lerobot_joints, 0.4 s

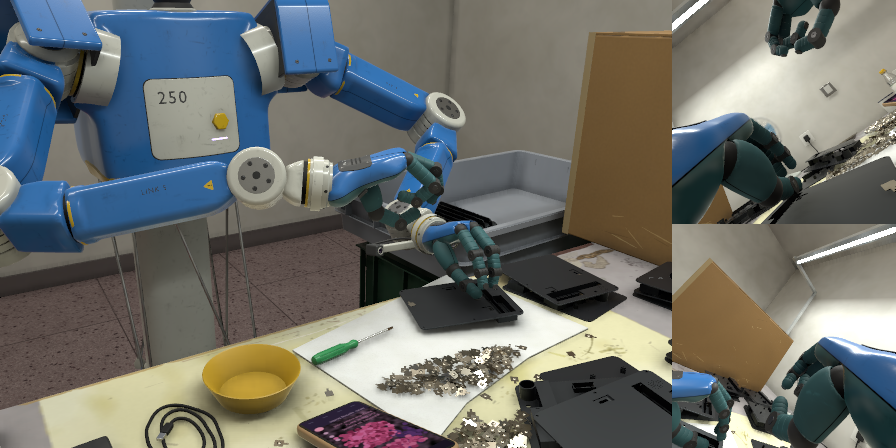R joints 52 31 -55 100 38 -16 30, 575 158 919, 28 69 -67, 41 54 73, 5, tips 17 33 106, 18 62 108, 6 43 74. L joints 20 66 -56 115 -57 -52 124, 588 246 800, 82 -13 -55, -56 -5 -82, 10, tips 15 -34 124, 21 -60 125, 4 -59 125. Torso joints 501. Base. Camera 1134 -313 1155, -81 48 -33, 51 86 0
{"right_j1.pos": 52.1, "right_j2.pos": 31.0, "right_j3.pos": -54.8, "right_j4.pos": 100.0, "right_j5.pos": 38.1, "right_j6.pos": -16.1, "right_j7.pos": 30.0, "right_grip.pos": 5, "right_thumb_x.pos": 17.4, "right_thumb_y.pos": 32.7, "right_thumb_z.pos": 106.2, "right_index_x.pos": 17.9, "right_index_y.pos": 61.5, "right_index_z.pos": 108.0, "right_middle_x.pos": 5.9, "right_middle_y.pos": 43.4, "right_middle_z.pos": 73.8, "left_j1.pos": 19.7, "left_j2.pos": 65.9, "left_j3.pos": -56.1, "left_j4.pos": 114.9, "left_j5.pos": -57.5, "left_j6.pos": -52.4, "left_j7.pos": 124.5, "left_grip.pos": 11, "left_thumb_x.pos": 15.3, "left_thumb_y.pos": -34.2, "left_thumb_z.pos": 124.1, "left_index_x.pos": 21.3, "left_index_y.pos": -59.7, "left_index_z.pos": 125.4, "left_middle_x.pos": 4.0, "left_middle_y.pos": -59.3, "left_middle_z.pos": 124.9, "t1.pos": 501.1, "forward.pos": 0.0, "left.pos": 0.0, "turn_left.pos": 0.0}

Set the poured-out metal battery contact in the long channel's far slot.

{"right_j1.pos": 56.9, "right_j2.pos": 28.3, "right_j3.pos": -56.9, "right_j4.pos": 95.3, "right_j5.pos": 58.8, "right_j6.pos": -36.7, "right_j7.pos": 6.6, "right_grip.pos": 5, "right_thumb_x.pos": 17.5, "right_thumb_y.pos": 33.0, "right_thumb_z.pos": 105.9, "right_index_x.pos": 17.4, "right_index_y.pos": 61.3, "right_index_z.pos": 107.9, "right_middle_x.pos": 6.3, "right_middle_y.pos": 42.9, "right_middle_z.pos": 73.4, "left_j1.pos": 19.7, "left_j2.pos": 65.9, "left_j3.pos": -56.2, "left_j4.pos": 114.8, "left_j5.pos": -57.6, "left_j6.pos": -52.4, "left_j7.pos": 124.6, "left_grip.pos": 10, "left_thumb_x.pos": 15.4, "left_thumb_y.pos": -34.3, "left_thumb_z.pos": 124.2, "left_index_x.pos": 21.3, "left_index_y.pos": -59.8, "left_index_z.pos": 125.4, "left_middle_x.pos": 4.0, "left_middle_y.pos": -59.5, "left_middle_z.pos": 125.0, "t1.pos": 502.0, "forward.pos": -0.2, "left.pos": -0.2, "turn_left.pos": 0.0}
